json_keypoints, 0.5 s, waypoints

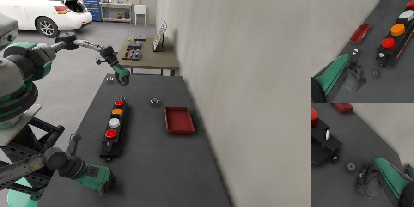R 531 -307 -4, 1 0 -100, 100 1 1, 5, tips 18 33 106, 18 61 107, 6 43 69, -10 41 61, -21 40 55. L 528 268 99, 0 0 -100, -91 42 0, 0, tips 18 -40 106, 20 -51 108, 7 -44 69, -10 -40 62, -21 -40 56. Base. Camera 690 -605 596, 5 81 -58, 100 -2 5
{"right": {"points": [530.3, -306.9, 115.8, 519.2, -306.8, -4.3, 543.8, -306.6, -4.1], "thumb": [17.5, 32.7, 106.0], "index": [18.0, 61.0, 107.4], "middle": [6.2, 43.4, 68.7], "ring": [-9.7, 41.1, 60.7], "little": [-21.1, 40.2, 55.0]}, "left": {"points": [528.0, 267.7, 218.6, 519.1, 272.0, 98.6, 537.2, 263.5, 98.6], "thumb": [17.5, -40.0, 106.2], "index": [19.8, -51.3, 107.9], "middle": [6.7, -43.6, 69.1], "ring": [-9.8, -40.3, 61.7], "little": [-21.2, -39.8, 55.6]}, "base": [0.0, 0.0, 0.000]}

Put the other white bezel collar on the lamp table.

{"right": {"points": [530.4, -306.9, 115.5, 520.8, -306.8, -4.6, 542.3, -306.7, -4.3], "thumb": [17.6, 33.8, 105.0], "index": [18.0, 57.8, 105.9], "middle": [6.1, 43.4, 69.3], "ring": [-9.7, 41.1, 60.6], "little": [-20.9, 40.3, 54.9]}, "left": {"points": [528.5, 232.3, 226.0, 520.0, 237.6, 106.0, 536.9, 226.9, 106.0], "thumb": [17.6, -35.0, 106.2], "index": [19.3, -57.8, 107.4], "middle": [6.7, -43.6, 70.9], "ring": [-9.7, -40.8, 62.7], "little": [-21.3, -39.7, 57.2]}, "base": [-0.1, -0.1, 0.000]}
